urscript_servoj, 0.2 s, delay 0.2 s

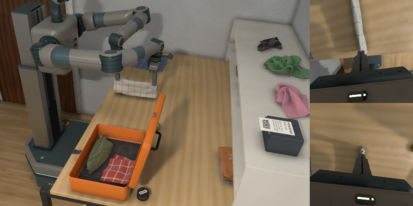R joints 101 19 -99 87 -78 80 -113, 647 -25 117, 0 10 -100, 0 -100 -10, 2. L joints 103 9 -95 119 102 -87 108, 419 -24 116, 0 10 -99, -1 -99 -10, 3. Torso joints 591. Base. Camera 875 -1581 1068, -11 81 -57, 98 18 6
servoj([1.7562, 0.3261, -1.7201, 1.5119, -1.3543, 1.4004, -1.9794]) # right
rq_move(250) # right
servoj([1.7975, 0.1644, -1.6549, 2.0734, 1.7747, -1.5199, 1.8783]) # left
rq_move(249) # left
set_torso([0.591])
set_base([0.000, 0.000, 0.0000])

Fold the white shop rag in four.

servoj([1.7002, 0.4333, -1.7108, 1.5730, -1.3748, 1.3336, -2.0269]) # right
rq_move(255) # right
servoj([1.7690, 0.0360, -1.7034, 1.9665, 1.7589, -1.5448, 1.8937]) # left
rq_move(244) # left
set_base([0.000, 0.000, 0.0005])
